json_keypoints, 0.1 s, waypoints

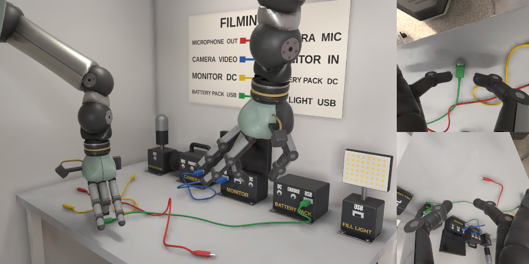R 525 -170 192, 17 20 -96, -77 64 -1, 34, tips 0 -27 145, 23 100 131, 0 25 147, -23 103 129. L 447 227 31, 1 1 -100, 35 94 1, 31, tips 0 25 129, 23 -103 129, 0 -23 131, -23 -101 131. Base. Camera -12 -515 395, 72 66 -20, 68 -74 0
{"right": {"points": [503.8, -194.1, 307.9, 545.5, -187.4, 192.4, 503.8, -152.7, 192.1], "thumb": [0.0, -26.8, 144.5], "index": [23.0, 100.0, 131.5], "middle": [0.0, 25.1, 146.6], "ring": [-23.0, 102.6, 129.0]}, "left": {"points": [445.6, 226.1, 151.2, 455.6, 250.6, 31.4, 438.1, 203.0, 31.0], "thumb": [0.0, 25.0, 128.8], "index": [23.0, -102.7, 129.1], "middle": [0.0, -23.4, 130.9], "ring": [-23.0, -101.1, 130.6]}, "base": [0.0, 0.0, 0.000]}

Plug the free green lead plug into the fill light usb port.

{"right": {"points": [503.4, -194.4, 307.9, 545.6, -187.8, 192.4, 504.0, -152.5, 192.1], "thumb": [0.0, -27.7, 144.3], "index": [23.0, 103.8, 127.8], "middle": [0.0, 24.7, 146.5], "ring": [-23.0, 103.0, 128.5]}, "left": {"points": [444.4, 221.9, 129.7, 453.3, 243.2, 9.9, 438.1, 202.0, 9.5], "thumb": [0.0, 22.8, 128.8], "index": [23.0, -101.7, 129.1], "middle": [0.0, -21.4, 130.9], "ring": [-23.0, -102.1, 129.6]}, "base": [-0.2, -0.1, 0.000]}
